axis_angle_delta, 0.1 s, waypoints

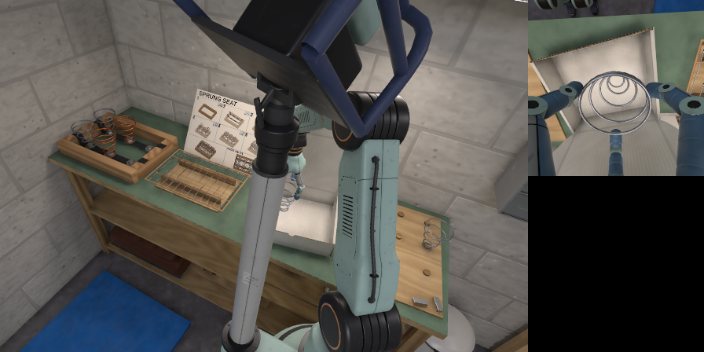R 381 298 996, 1 -2 -100, 53 85 -1, 87, tips 0 -54 146, 44 25 146, -43 25 147. Base. Camera -351 92 1715, 69 27 -67, 43 -90 7

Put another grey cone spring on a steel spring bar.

position: -0.2 4.3 0.0; rotation: 0.20 0.14 0.97 2.1; gripper: 7.3; thumb: 0.0 0.3 0.0; index: -0.4 -0.2 -0.1; middle: 0.4 -0.3 0.0
base: 0.0 0.0 0.0
